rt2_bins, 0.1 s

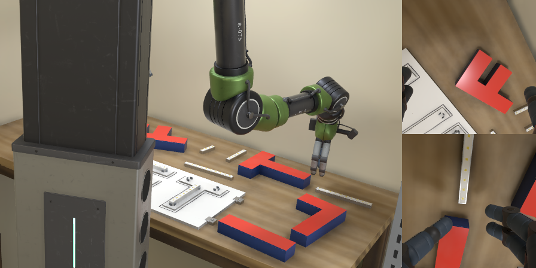R 445 -479 80, -5 2 -100, -99 13 5, 38, tips 0 -28 145, 12 27 147, -12 27 147. L 649 142 207, 16 -5 -99, 48 -87 12, 126, tips 0 75 145, 12 -74 147, -12 -74 147. Base. Camera -1185 -381 796, 92 14 -38, 18 -98 7

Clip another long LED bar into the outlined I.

0 125 116 122 129 128 119 176 128 128 128 128 128 128 128 128 128 128 128 128 128 128 128 0 128 128 128 128 128 128 128 128 128 128 128 128
